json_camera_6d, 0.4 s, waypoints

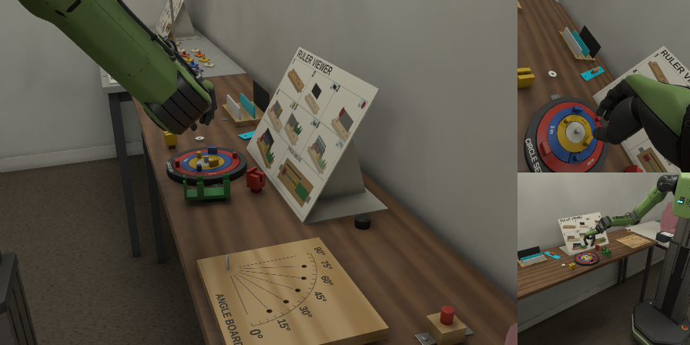R -141 -121 1264, 13 88 46, 62 -43 65, 20, tips 15 29 125, 24 64 126, 7 64 126, -10 40 66. Base. Camera 548, -2 -91 -42
{"arm": {"position": [-0.141, -0.121, 1.264], "rotation": [-0.770, -0.206, 0.603, 0.625, -0.433, 0.649], "gripper": 0.020, "thumb": [0.015, 0.029, 0.125], "index": [0.024, 0.064, 0.126], "middle": [0.007, 0.064, 0.126], "ring": [-0.010, 0.040, 0.066]}, "base": [0.000, 0.000, 0.000]}

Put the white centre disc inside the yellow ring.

{"arm": {"position": [-0.145, -0.139, 1.247], "rotation": [-0.762, -0.204, 0.615, 0.632, -0.444, 0.636], "gripper": 0.021, "thumb": [0.015, 0.029, 0.125], "index": [0.024, 0.065, 0.126], "middle": [0.007, 0.065, 0.126], "ring": [-0.010, 0.040, 0.065]}, "base": [0.000, 0.000, 0.000]}
